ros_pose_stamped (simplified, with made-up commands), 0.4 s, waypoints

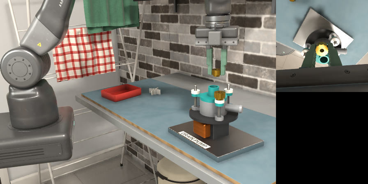R 598 -146 199, 0 0 -100, 85 -53 0, 24. Camera 257 -953 408, 13 95 -29, 99 -16 -6
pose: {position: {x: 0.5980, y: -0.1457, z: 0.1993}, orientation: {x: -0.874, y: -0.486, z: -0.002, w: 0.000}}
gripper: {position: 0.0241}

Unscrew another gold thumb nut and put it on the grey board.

pose: {position: {x: 0.5539, y: -0.0876, z: 0.1805}, orientation: {x: -0.937, y: -0.350, z: -0.001, w: 0.000}}
gripper: {position: 0.0001}
